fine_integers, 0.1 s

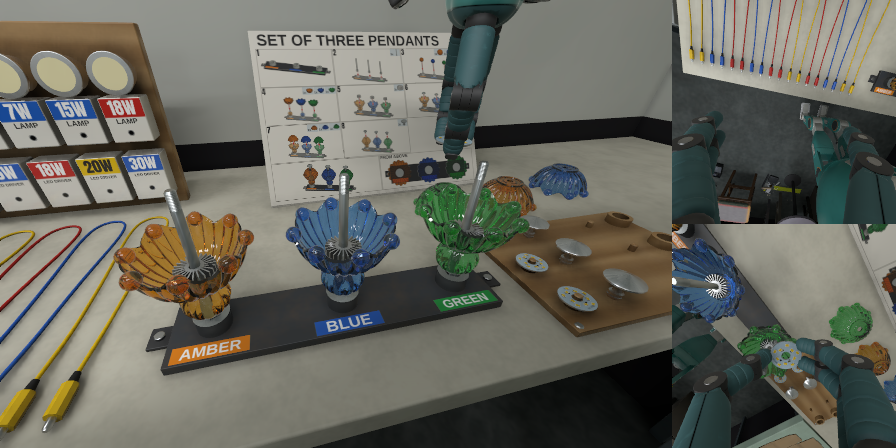R 423 -223 169, 0 -1 -100, 79 -62 0, 26, tips 0 -21 145, 12 21 146, -12 22 146. L 335 371 292, 0 0 -100, 7 -100 0, 126, tips 0 75 145, 12 -74 147, -12 -74 147. Base. Head -18 32. Camera 193 -28 243, 80 -26 -53, -31 -95 0
42252,-22337,16948,28198,13727,-62,2558,0,-2111,14524,1151,2101,14595,-1152,2213,14623,33522,37149,29229,31394,1091,-37,12610,0,7514,14545,1151,-7406,14654,-1151,-7406,14654,0,0,0,-3117,5633

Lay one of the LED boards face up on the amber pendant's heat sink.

41768,-16494,17597,28495,13257,-64,1089,0,-1327,14225,1151,1524,14418,-1152,1604,14444,33522,37181,29212,31387,1095,-39,12610,0,7514,14544,1152,-7406,14654,-1151,-7406,14654,5,-27,-2,-3114,5631
